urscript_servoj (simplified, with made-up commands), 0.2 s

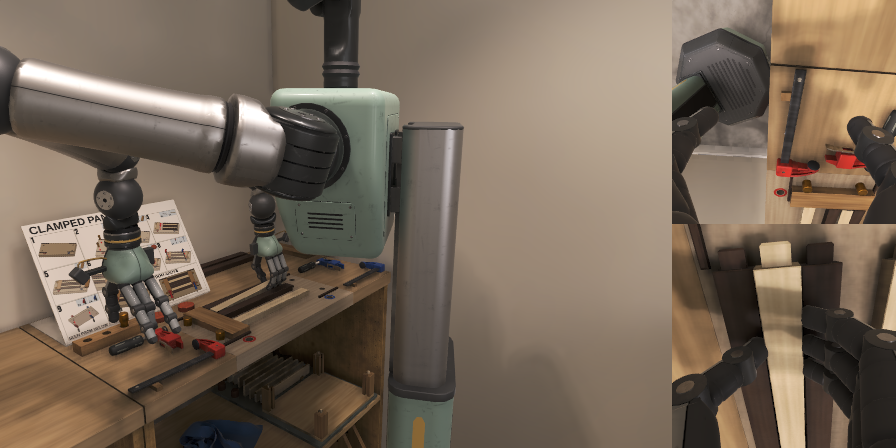R joints 85 79 -113 118 -69 -13 -29, 351 -419 897, -5 -3 -100, -91 41 3, 22, tips 0 -20 144, 23 20 147, 0 20 147, -23 20 146. L joints 107 35 -114 127 -71 3 -25, 408 150 1023, 0 1 -100, 91 -41 0, 99, tips 0 59 145, 23 -102 129, 0 -58 146, -23 -102 129. Torso joints 832. Base. Camera -119 852 1413, 20 -95 -24, -98 -21 1
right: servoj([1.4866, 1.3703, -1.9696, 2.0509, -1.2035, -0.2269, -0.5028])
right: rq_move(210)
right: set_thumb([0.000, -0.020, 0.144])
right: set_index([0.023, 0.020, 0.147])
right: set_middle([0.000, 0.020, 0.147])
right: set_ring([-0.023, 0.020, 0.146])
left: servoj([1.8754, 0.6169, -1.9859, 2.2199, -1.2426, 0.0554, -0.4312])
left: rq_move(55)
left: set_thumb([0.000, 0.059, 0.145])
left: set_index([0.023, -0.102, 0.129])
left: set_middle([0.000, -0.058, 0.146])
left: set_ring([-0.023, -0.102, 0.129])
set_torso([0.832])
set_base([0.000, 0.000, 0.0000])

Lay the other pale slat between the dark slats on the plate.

right: servoj([1.4852, 1.3632, -1.9675, 2.0536, -1.2036, -0.2279, -0.4931])
right: rq_move(241)
right: set_thumb([0.000, 0.001, 0.135])
right: set_index([0.023, 0.006, 0.142])
right: set_middle([0.000, 0.005, 0.142])
right: set_ring([-0.023, 0.006, 0.141])
left: servoj([1.8753, 0.6180, -1.9862, 2.2201, -1.2424, 0.0554, -0.4323])
left: rq_move(54)
set_base([0.000, 0.000, -0.0001])
